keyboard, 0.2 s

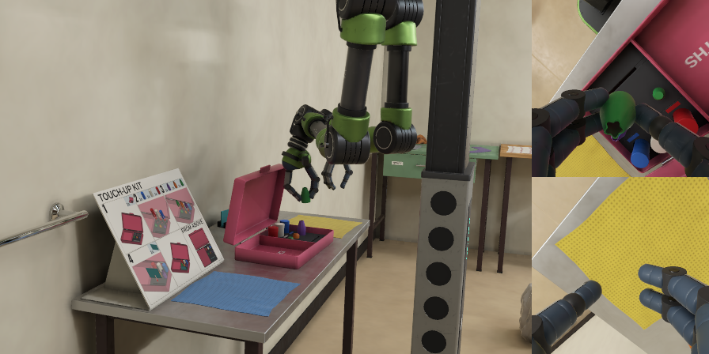R 265 417 2277, 0 100 0, -87 0 -49, 31, tips 0 -25 146, 12 23 147, -12 23 147. L 129 395 1961, 26 97 -2, -94 24 -25, 19, tips 0 19 145, 12 -18 146, -12 -18 147. Base. Camera 1418, 0 17 99, 100 -2 0

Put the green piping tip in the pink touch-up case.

L> a13 f31 w5 k4 j2 x15
